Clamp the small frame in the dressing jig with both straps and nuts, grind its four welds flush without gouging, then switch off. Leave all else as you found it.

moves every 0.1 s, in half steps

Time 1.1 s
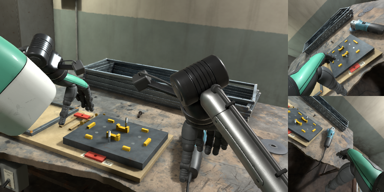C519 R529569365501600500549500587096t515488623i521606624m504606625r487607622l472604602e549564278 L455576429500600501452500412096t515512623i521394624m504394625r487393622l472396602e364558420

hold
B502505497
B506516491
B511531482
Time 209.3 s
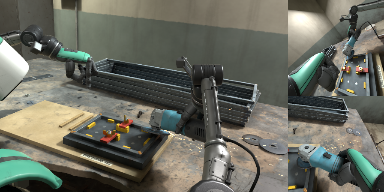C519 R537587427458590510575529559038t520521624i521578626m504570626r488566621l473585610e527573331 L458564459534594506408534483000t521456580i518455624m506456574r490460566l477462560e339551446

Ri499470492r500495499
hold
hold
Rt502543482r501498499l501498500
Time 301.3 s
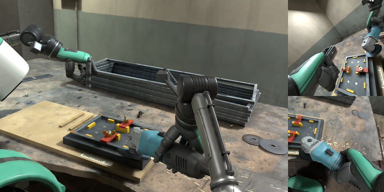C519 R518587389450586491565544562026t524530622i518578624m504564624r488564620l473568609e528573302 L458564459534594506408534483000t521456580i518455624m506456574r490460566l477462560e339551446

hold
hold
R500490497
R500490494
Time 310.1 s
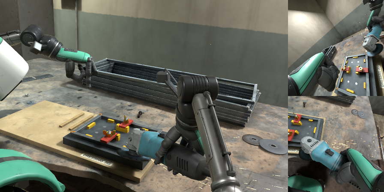C519 R518587387451587491565544562026t523530622i518578624m504564624r488564620l472569609e528572300 L458564459534594506408534483000t521456580i518455624m506456574r490460566l477462560e339551446

R500492503
R498492504
R497492505
R497490505
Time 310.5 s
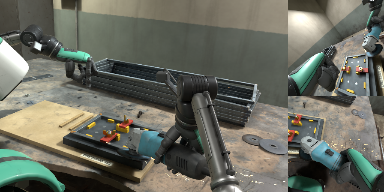C519 R518587388451587491565544562026t523530622i518578624m504564624r488564620l472569609e528573301 L458564459534594506408534483000t521456580i518455624m506456574r490460566l477462560e339551446

hold
hold
R500492500
hold
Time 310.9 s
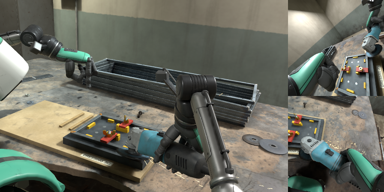C519 R518587389451587491565544562026t523530622i518578624m504564624r488564620l472569609e528573302 L458564459534594506408534483000t521456580i518455624m506456574r490460566l477462560e339551446

hold
hold
hold
hold
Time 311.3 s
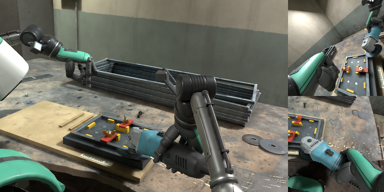C519 R518587389451587491565544562026t523530622i518578624m504564624r488564620l472569609e528573302 L458564459534594506408534483000t521456580i518455624m506456574r490460566l477462560e339551446

hold
hold
hold
hold
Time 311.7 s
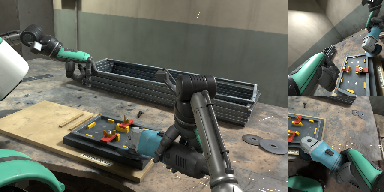C519 R518587389451587491565544562026t523530622i518578624m504564624r488564620l472569609e528573302 L458564459534594506408534483000t521456580i518455624m506456574r490460566l477462560e339551446

R500490497
hold
R500490494
R502492493
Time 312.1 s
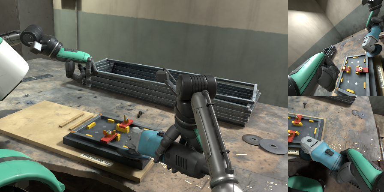C519 R518587389451587491565544562026t523530622i518578624m504564624r488564620l472569609e528573302 L458564459534594506408534483000t521456580i518455624m506456574r490460566l477462560e339551446

R502492493
R500492494
R500490494
hold
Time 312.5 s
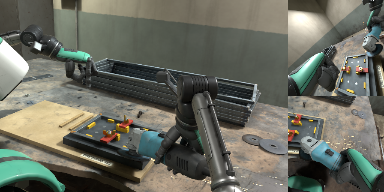C519 R518587387451587491565544562026t523530622i518578624m504564624r488564620l472569609e528572300 L458564459534594506408534483000t521456580i518455624m506456574r490460566l477462560e339551446

hold
hold
hold
hold
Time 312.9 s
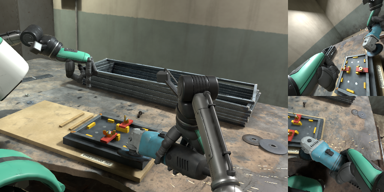C519 R518587387451587491565544562026t523530622i518578624m504564624r488564620l472569609e528572300 L458564459534594506408534483000t521456580i518455624m506456574r490460566l477462560e339551446

hold
Rt501534484l502499500
hold
hold
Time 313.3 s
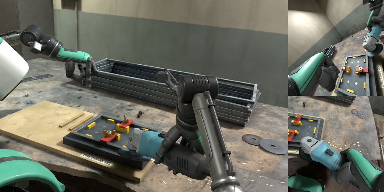C519 R518587387451587491565544562026t523530622i518578624m504564624r488564620l473569609e528572300 L458564459534594506408534483000t521456580i518455624m506456574r490460566l477462560e339551446

hold
R500492500499500498500
Rl499499500
R500492503
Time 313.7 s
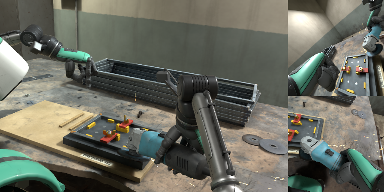C519 R518587387451587490565544561026t523530622i518578624m504564624r488564620l473569609e528572301 L458564459534594506408534483000t521456580i518455624m506456574r490460566l477462560e339551446

R498492504
R498492504499502498500
R498492504
R500490503499500498500
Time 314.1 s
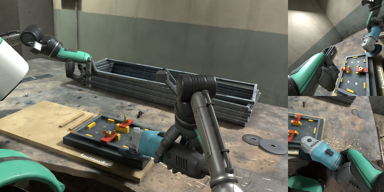C519 R518587389451587490566544561026t523530622i518578624m504564624r488564620l472569609e528573302 L458564459534594506408534483000t521456580i518455624m506456574r490460566l477462560e339551446

R498492501
hold
R499492498
hold
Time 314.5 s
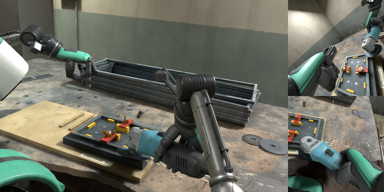C519 R518587389451587490566544561026t523530622i518578624m504564624r488564620l472569609e528573303 L458564459534594506408534483000t521456580i518455624m506456574r490460566l477462560e339551446

hold
hold
hold
hold
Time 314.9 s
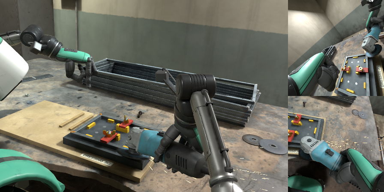C519 R518587389451587490566544561026t523530622i518578624m504564624r488564620l472569609e528573303 L458564459534594506408534483000t521456580i518455624m506456574r490460566l477462560e339551446

Rl502499500
hold
R500492497
R502492496
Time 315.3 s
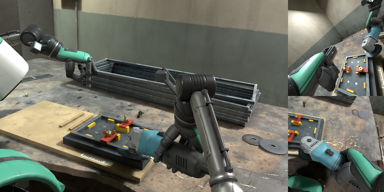C519 R518587389451587490566544561026t523530622i518578624m504564624r488564620l473569609e528573303 L458564459534594506408534483000t521456580i518455624m506456574r490460566l477462560e339551446

R502492493
R502490493
R502492493
R500492494
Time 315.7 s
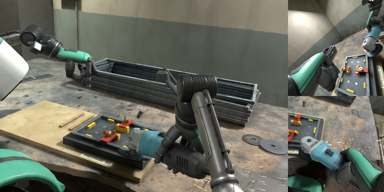C519 R518587388451587490566544561026t523530622i518578624m504564623r488564620l473569609e528573302 L458564459534594506408534483000t521456580i518455624m506456574r490460566l477462560e339551446

hold
hold
R500492497l500499500
hold
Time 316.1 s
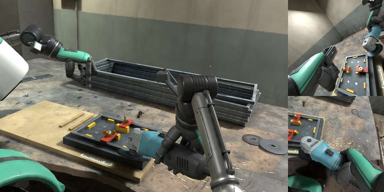C519 R518587387451587490566544561026t523530622i518578624m504564623r488564620l473569609e528573301 L458564459534594506408534483000t521456580i518455624m506456574r490460566l477462560e339551446

hold
hold
hold
hold
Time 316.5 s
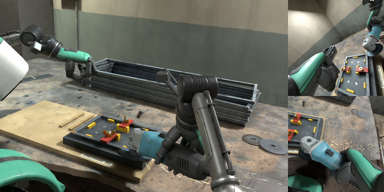C519 R518587387451587490566544561026t523530622i518578624m504564623r488564620l473569609e528572301 L458564459534594506408534483000t521456580i518455624m506456574r490460566l477462560e339551446

hold
hold
hold
hold
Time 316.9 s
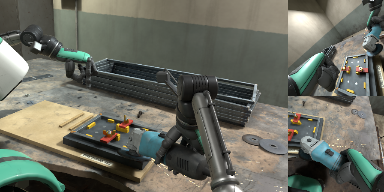C519 R518587387451587490566544561026t523530622i518578624m504564623r488564620l473569609e528572301 L458564459534594506408534483000t521456580i518455624m506456574r490460566l477462560e339551446

hold
R498490501
hold
R498492501
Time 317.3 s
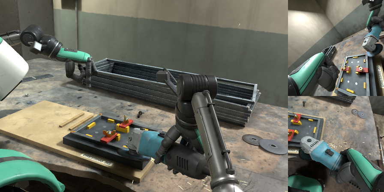C519 R518587388451587490566544561026t523530622i518578624m504564623r488564620l473569609e528573302 L458564459534594506408534483000t521456580i518455624m506456574r490460566l477462560e339551446

R498492504
R498492504
R498492504
hold
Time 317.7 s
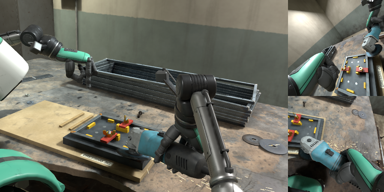C519 R518587389451587489566544561026t523530622i518578624m504564623r488564620l473569609e528573303 L458564459534594506408534483000t521456580i518455624m506456574r490460566l477462560e339551446

R498490501
hold
hold
hold
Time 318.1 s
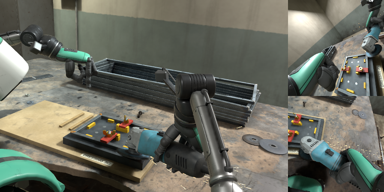C519 R518587389451587489566544561026t523530622i518578624m504564623r488564620l473569609e528573303 L458564459534594506408534483000t521456580i518455624m506456574r490460566l477462560e339551446

hold
hold
hold
hold
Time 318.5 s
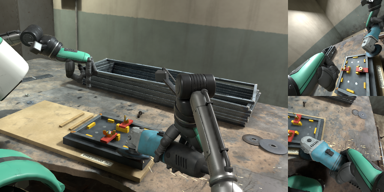C519 R518587389451587489566544561026t523530622i518578624m504564623r488564620l473569609e528573303 L458564459534594506408534483000t521456580i518455624m506456574r490460566l477462560e339551446

hold
hold
Rt502534484l500498500
hold
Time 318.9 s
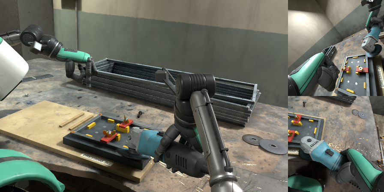C519 R518587389451587489566544561026t523530622i518578624m504564623r488564620l472569609e528573303 L458564459534594506408534483000t521456580i518455624m506456574r490460566l477462560e339551446

hold
Rl501500500
R500492497
R500492494
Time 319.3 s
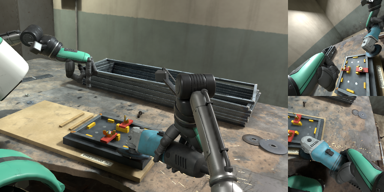C519 R518587389451587489566544561026t524530622i518578624m505564623r488564620l473569609e528573303 L458564459534594506408534483000t521456580i518455624m506456574r490460566l477462560e339551446

R502492493
R502492493
R502492493
hold
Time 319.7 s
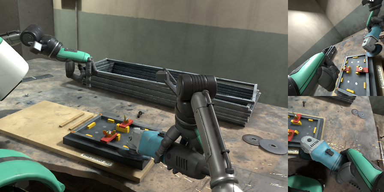C519 R518587388451587490566544561026t524530622i518578624m505564623r488564620l473569609e528573302 L458564459534594506408534483000t521456580i518455624m506456574r490460566l477462560e339551446

hold
R500492497
hold
hold
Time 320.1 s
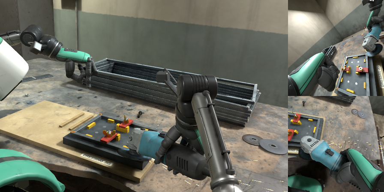C519 R518587387451587490566544561026t524530622i518578624m505564623r488564620l473569609e528573301 L458564459534594506408534483000t521456580i518455624m506456574r490460566l477462560e339551446

hold
hold
hold
hold
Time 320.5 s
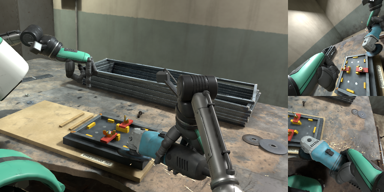C519 R518587387451587490566544561026t524530622i518578624m505564623r488564620l473569609e528573301 L458564459534594506408534483000t521456580i518455624m506456574r490460566l477462560e339551446

hold
hold
hold
hold
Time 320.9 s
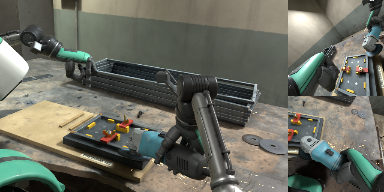C519 R518587387451587490566544561026t524530622i518578624m505564623r488564620l473569609e528573301 L458564459534594506408534483000t521456580i518455624m506456574r490460566l477462560e339551446

hold
R497490500
R497490503
hold
